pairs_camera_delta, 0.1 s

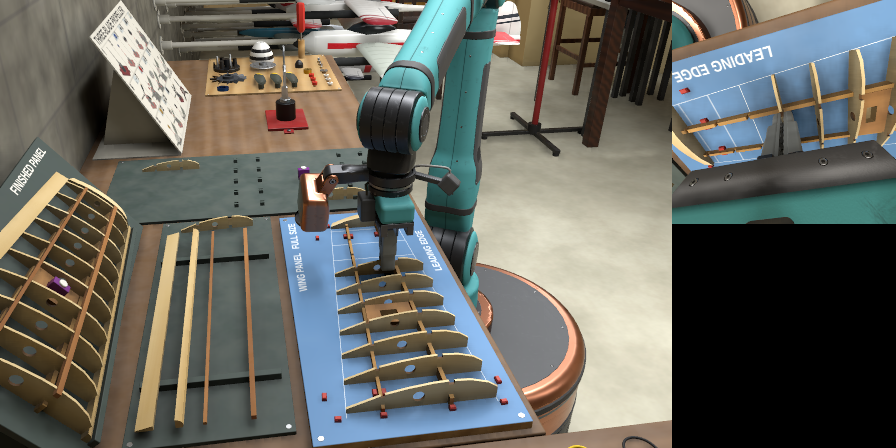R 78 55 960, 0 88 48, 14 48 -87, 2. Camera 538, 0 -87 -49

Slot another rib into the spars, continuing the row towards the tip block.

position x=-1 y=+1 z=+1 rotation rx=+0.1 ry=+0.0 rz=+0.0 grip=+15
